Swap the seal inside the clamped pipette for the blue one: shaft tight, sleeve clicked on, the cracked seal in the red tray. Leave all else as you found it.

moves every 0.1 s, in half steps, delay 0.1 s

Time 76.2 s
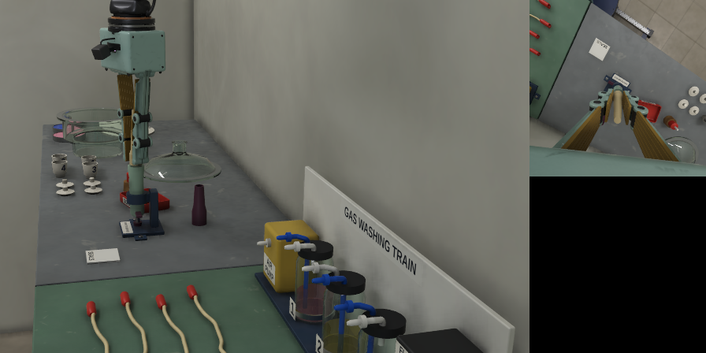C516 R436586600501600499443501582024e410400545

R499504501501580501500
R499504501500582500500
R499504501500584500500
R499504501501584501500
R499504501501584501500
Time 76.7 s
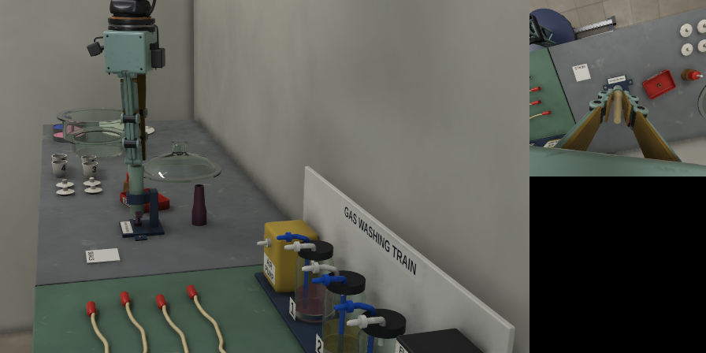C516 R436586600500600499516500599024e410400545

R499504501500584500500
R499504501500576500500
R499502501501558501500
R499502501501538501510
hold
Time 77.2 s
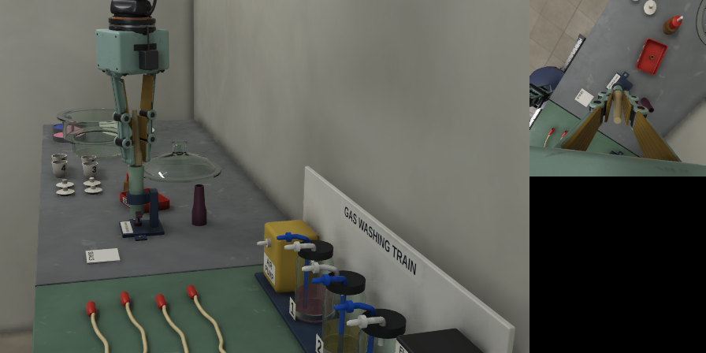C516 R436586600500600500573500569024e410400545

R499502501500504500500
hold
hold
hold
R500498500500490500500
R500498500500474500500
